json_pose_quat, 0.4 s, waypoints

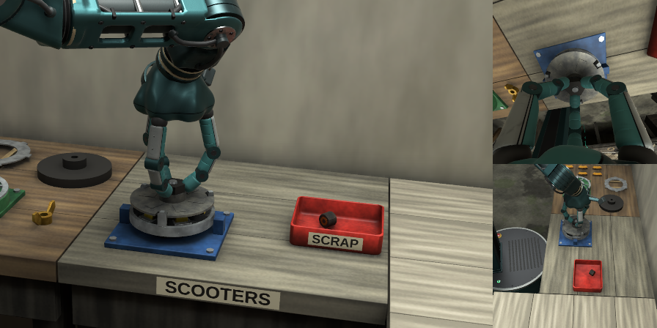R 347 -407 74, 0 0 -100, -84 -55 0, 22, tips 0 -19 152, 17 10 152, -18 10 152. Base. Camera -639 -407 489, 93 -9 -37, -8 -100 5
{"arm": {"position": [0.347, -0.407, 0.074], "rotation": [0.001, 0.880, -0.475, -0.001], "gripper": 0.022, "thumb": [0.000, -0.019, 0.152], "index": [0.017, 0.010, 0.152], "middle": [-0.018, 0.010, 0.152]}, "base": [0.000, 0.000, 0.000]}

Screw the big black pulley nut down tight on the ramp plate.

{"arm": {"position": [0.347, -0.407, 0.075], "rotation": [0.000, 0.801, -0.598, -0.002], "gripper": 0.008, "thumb": [0.000, 0.005, 0.139], "index": [-0.011, -0.006, 0.132], "middle": [0.009, -0.006, 0.133]}}
